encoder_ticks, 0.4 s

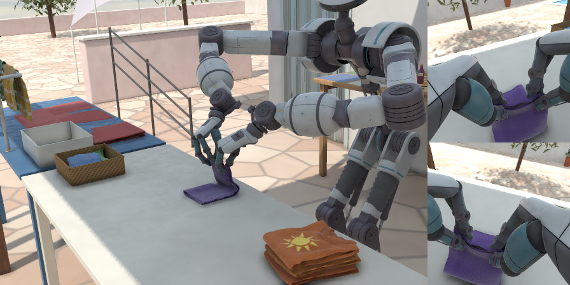R joints 124 43 -120 113 34 -40 110, 739 -42 113, 7 40 -91, 100 2 8, 1, tips 21 36 153, 30 56 153, 6 58 153. L joints 103 47 -93 114 37 -51 91, 739 41 112, 7 -39 -92, -100 0 -7, 0, tips 22 -43 155, 30 -62 155, 5 -62 152. Torso joints 450. Base. Camera 1618 1519 747, -47 -83 -30, -86 51 -5
3458,2537,684,3338,2430,1596,3298,1,21,36,153,30,56,153,6,58,153,3214,2583,992,3341,2474,1463,3088,0,22,-43,155,30,-62,155,5,-62,152,450,0,0,2048

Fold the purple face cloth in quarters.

3486,2465,652,3182,2824,1666,3036,0,25,72,139,28,37,143,7,50,148,3260,2522,966,3185,2753,1477,2931,0,26,-85,136,28,-36,143,6,-54,148,450,0,0,2048
